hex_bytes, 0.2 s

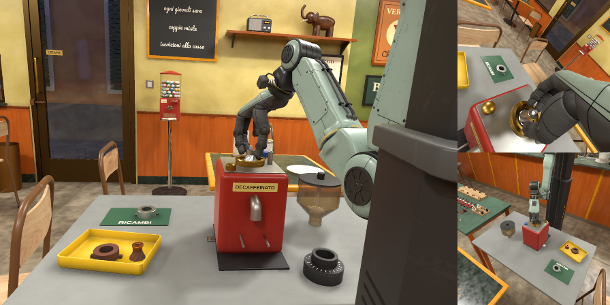R 68 159 792, 0 100 0, -58 0 82, 32, tips 19 30 148, 31 82 150, 8 82 150, -13 48 77. Camera 418, 1 21 98, 100 -5 0

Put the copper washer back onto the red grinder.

800800800800800800B7A8008008008008008008008008008007FC80F
